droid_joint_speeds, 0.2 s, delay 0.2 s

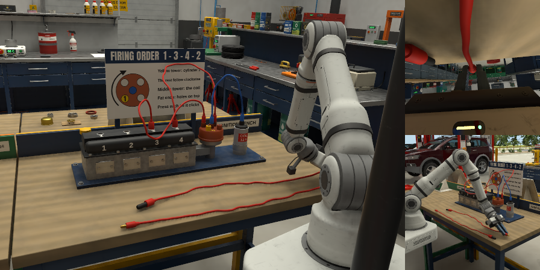R joints 35 45 115 -99 48 -24, 414 -451 34, -14 -80 -59, 98 -19 1, 15. Torso joints 555. Base. Camera -302 648 559, 77 -56 -32, -58 -82 4

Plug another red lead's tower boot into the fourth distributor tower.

[-0.03, -0.47, -0.05, 0.82, -0.13, -0.54, 1.00, 0.000, 0.000, 0.000, 0.00]
